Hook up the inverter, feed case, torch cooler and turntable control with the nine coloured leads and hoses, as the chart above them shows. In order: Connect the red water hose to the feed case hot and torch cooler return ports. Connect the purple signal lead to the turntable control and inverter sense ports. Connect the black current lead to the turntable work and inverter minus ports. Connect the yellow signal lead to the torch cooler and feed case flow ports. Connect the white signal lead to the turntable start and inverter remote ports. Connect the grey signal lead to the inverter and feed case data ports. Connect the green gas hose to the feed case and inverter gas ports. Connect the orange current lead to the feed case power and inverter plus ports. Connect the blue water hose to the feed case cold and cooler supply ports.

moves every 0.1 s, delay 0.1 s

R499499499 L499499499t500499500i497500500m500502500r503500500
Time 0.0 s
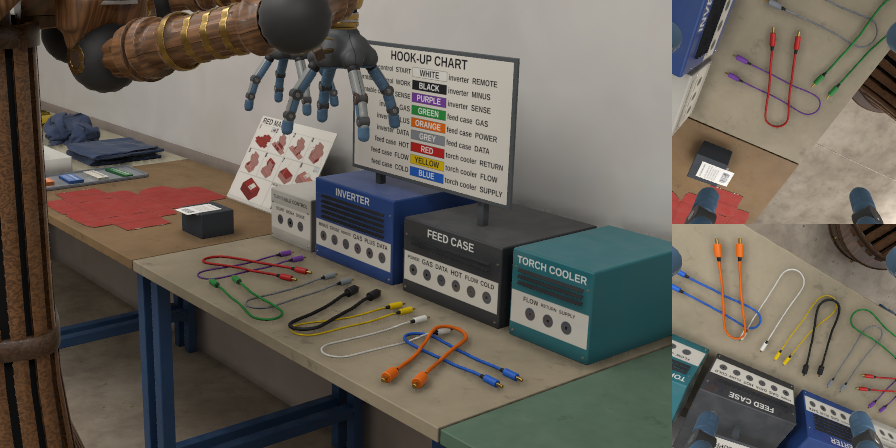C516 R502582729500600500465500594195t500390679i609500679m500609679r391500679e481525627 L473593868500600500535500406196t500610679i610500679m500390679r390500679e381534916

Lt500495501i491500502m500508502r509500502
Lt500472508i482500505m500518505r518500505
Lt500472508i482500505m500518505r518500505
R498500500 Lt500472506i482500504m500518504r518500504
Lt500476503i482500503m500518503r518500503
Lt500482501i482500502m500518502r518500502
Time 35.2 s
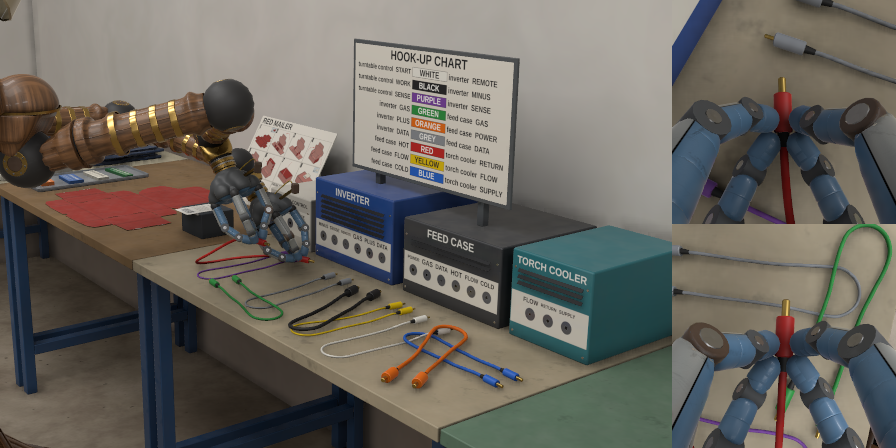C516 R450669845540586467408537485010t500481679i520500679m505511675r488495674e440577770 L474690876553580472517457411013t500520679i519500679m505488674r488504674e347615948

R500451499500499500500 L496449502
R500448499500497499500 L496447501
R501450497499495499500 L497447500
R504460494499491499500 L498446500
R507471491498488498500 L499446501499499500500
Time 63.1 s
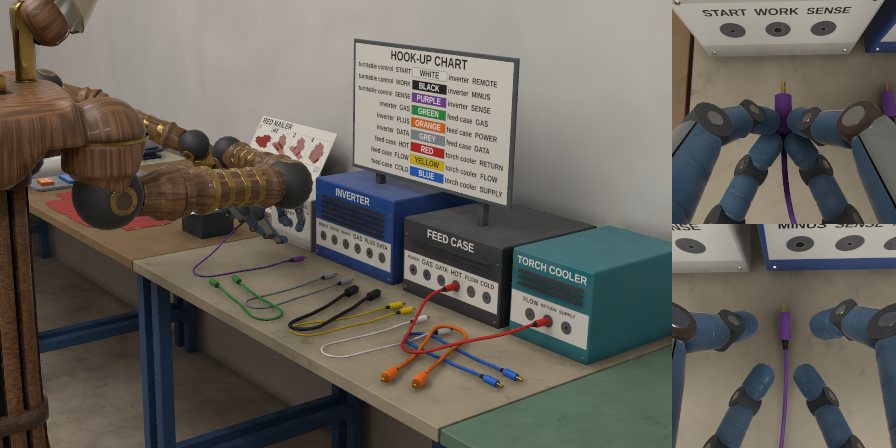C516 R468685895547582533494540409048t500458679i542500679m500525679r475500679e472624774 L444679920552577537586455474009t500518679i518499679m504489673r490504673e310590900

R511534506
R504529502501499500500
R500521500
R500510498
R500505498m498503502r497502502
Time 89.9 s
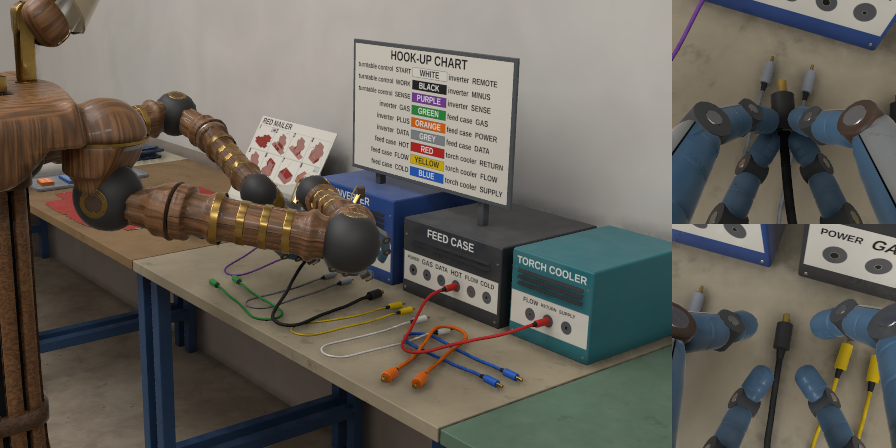C516 R517680816541573555526548416050t500458679i542500679m500527679r473500679e504625674 L485680836540568561586448501013t500519679i519499679m504486679r487505679e398601873

hold
hold
R498499501
R497499502
hold
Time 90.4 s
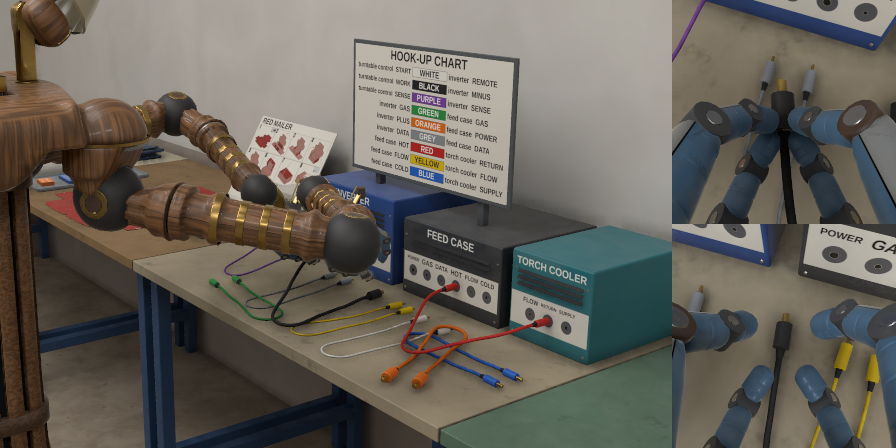C516 R516680816540573555526548416050t500458679i542500679m500527679r473500679e504625675 L485680836540568561586449502013t500519679i519499679m504486679r487505679e399601873

hold
hold
R505511511497501502500
R510524520494503505500
R508533519494503505500 L499500501
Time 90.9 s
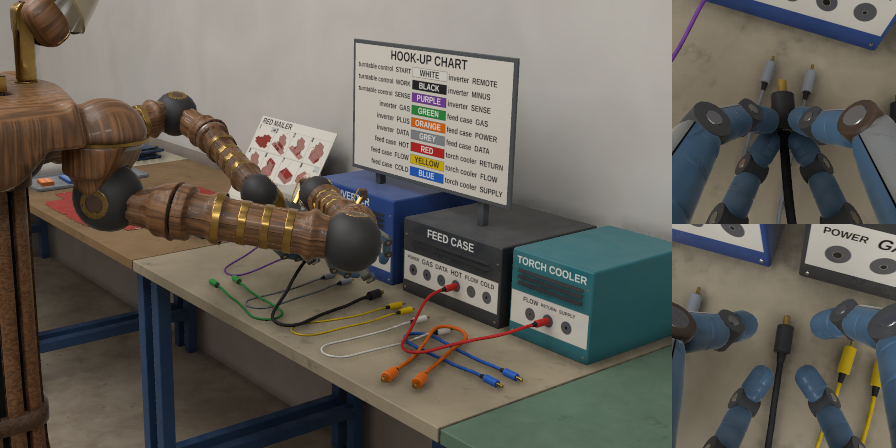C516 R519686820539577551522545414050t500458679i542500679m500527679r473500679e505626682 L485680836540568561586449502013t500519679i519499679m504486679r487505679e399601873

R504533510496502502500e500510520
R501527503
R499519500500501500500
R498511500
hold
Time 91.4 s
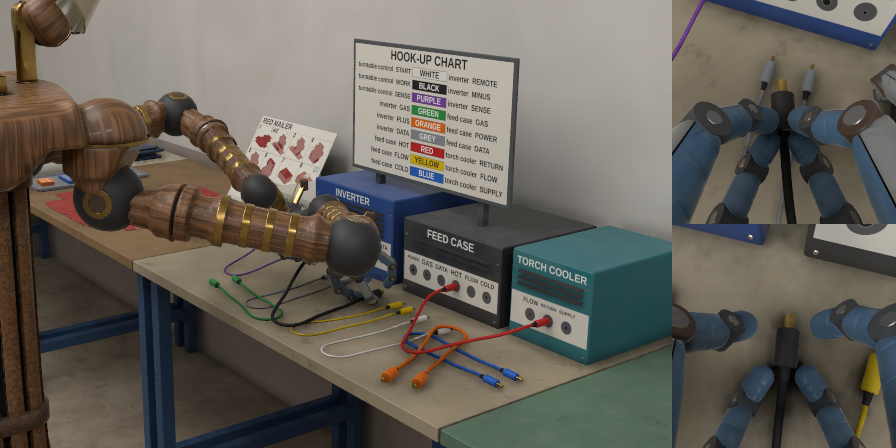C516 R520699823538580547519543412049t500458679i542500679m501526678r475499678e505631687 L485680836540568561586449502013t500519679i519499679m504486679r487505679e399601873

Rm497503501r497501502
Rm496504502r495502502
Rt500513500i492500501m496493500r507502500
Rt500512501i493500501m497492499r513501494
Rt500513500i493500501m498493499r513501494
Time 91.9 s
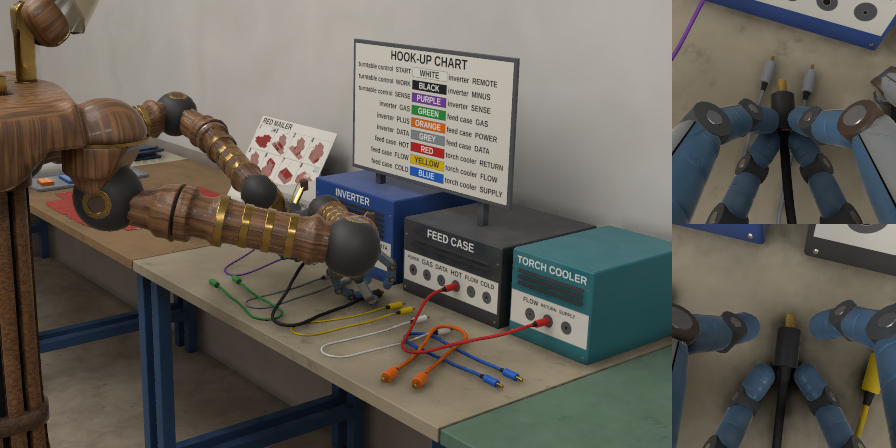C516 R520699823538580547519543412035t500467680i538500680m500521678r479500678e505631687 L485680836540568561586449502013t500519679i519499679m504486679r487505679e399601873

Rt500509499i492500500m499500501r507501496
Rt500506499i491500500m498503503r504502499
Ri490500499m498504503r504502499
Rm499504502r505502498
hold
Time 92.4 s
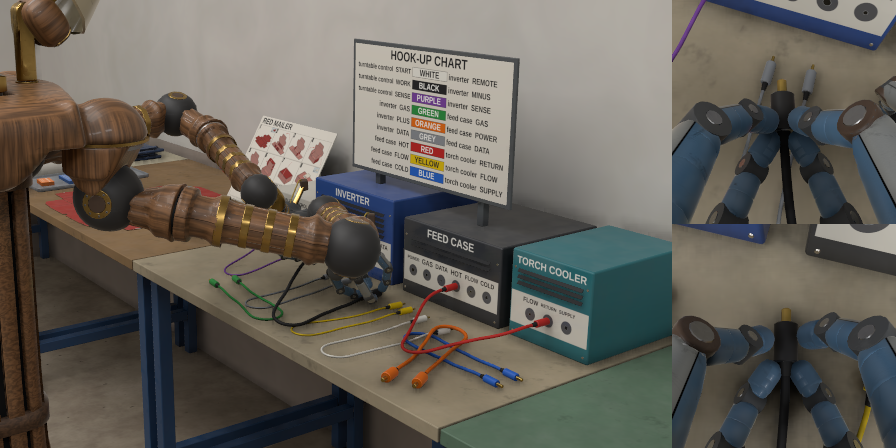C516 R520699823538580547519543412025t500475679i526500679m501520679r484499676e505631687 L485680836540568561586449502013t500519679i519499679m504486679r487505679e399601873

Rm499504502r505502498
Rm499504502
Rm499504502r505501498
Rm500505502
hold
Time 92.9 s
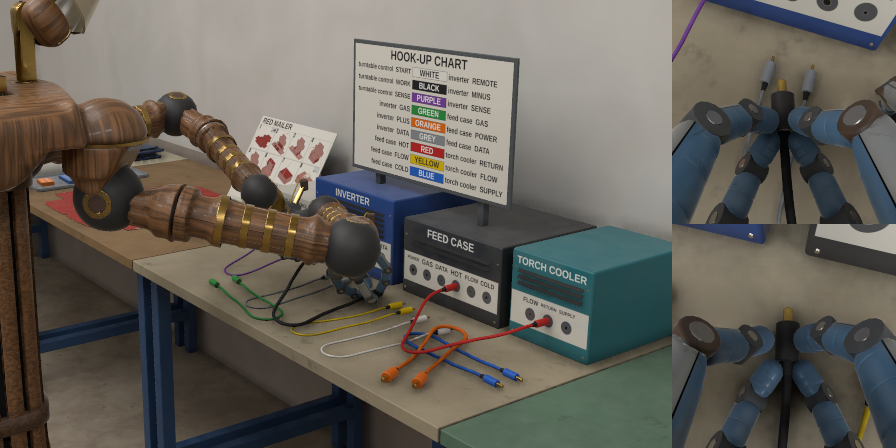C516 R520699823538580547519543412026t500475679i525500679m502521679r486500675e504631687 L485680836540568561586449502013t500519679i519499679m504486679r487505679e399601873

hold
Rm500504502r503501499
Rt500505500i495500500m497493499r509501497
Rm497486493r515501490
Rm496486493r514501490
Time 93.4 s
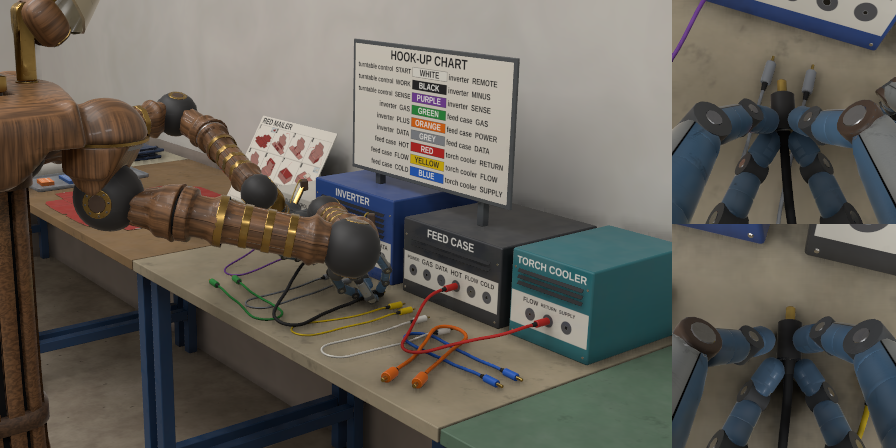C516 R520699823538580547519543412021t500479679i523499680m504519679r488499675e504631687 L485680836540568561586449502013t500519679i519499679m504486679r487505679e399601873

Ri494501499m496489494
Ri491502497m494492496r510505493
Ri488503495
Ri485504493
Ri484505492
